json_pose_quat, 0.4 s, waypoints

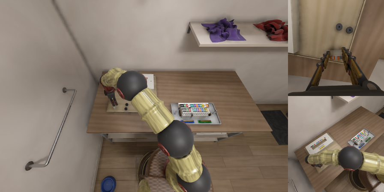R 521 498 902, -1 0 -100, -95 -30 1, 44. Base. Camera 49 206 1758, 54 4 -84, 8 -100 1
{"arm": {"position": [0.521, 0.498, 0.902], "rotation": [0.001, 0.806, -0.591, -0.004], "gripper": 0.044}, "base": [0.000, 0.000, 0.000]}

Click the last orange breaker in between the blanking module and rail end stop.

{"arm": {"position": [0.517, 0.394, 0.991], "rotation": [0.000, 0.799, -0.601, -0.001], "gripper": 0.033}}
